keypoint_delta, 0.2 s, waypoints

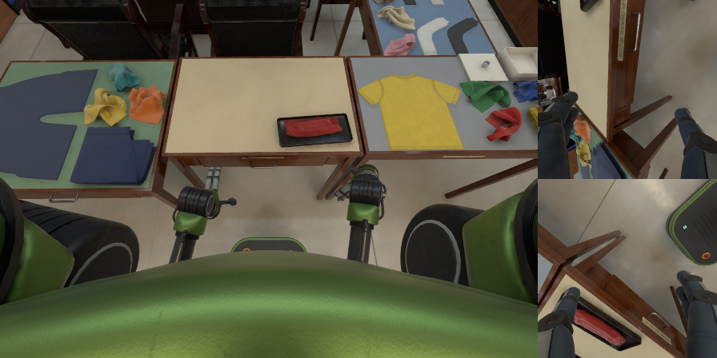R 301 756 285, 0 97 26, -64 20 -75, 126, tips 0 -75 146, 12 74 147, -12 74 146. L -188 756 260, -1 70 71, 1 71 -70, 126, tips 0 75 145, 12 -74 146, -12 -74 146. Base. Head 0 69. Camera 1639, 0 93 36, 100 0 0

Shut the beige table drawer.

done
